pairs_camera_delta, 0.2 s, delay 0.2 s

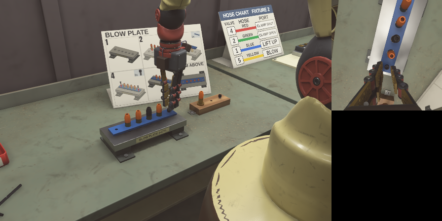R 13 -28 931, 0 87 49, -78 -31 54, 20. Base. Camera 1392, 0 -87 -49

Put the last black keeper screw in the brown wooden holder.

position x=+1 y=+0 z=+1 rotation rx=-0.3 ry=+48.1 rz=+26.8
